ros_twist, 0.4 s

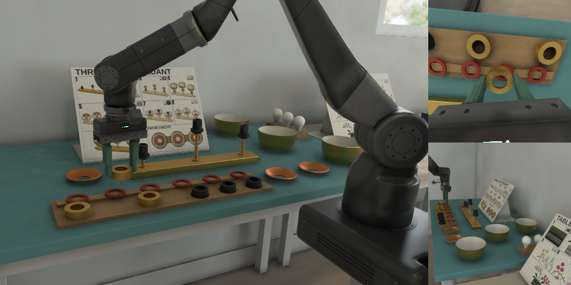R 401 469 83, 0 0 -100, -17 99 0, 51. Base. Camera -441 705 416, 83 -47 -29, -48 -88 6

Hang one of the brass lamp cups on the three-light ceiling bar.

twist: {linear: {x: 0.237, y: -0.134, z: 0.089}, angular: {x: 0.00, y: 0.00, z: 0.00}}
gripper: {position: 0.047}
cmd_vel: {linear: {x: 0.000, y: 0.000}, angular: {z: 0.000}}
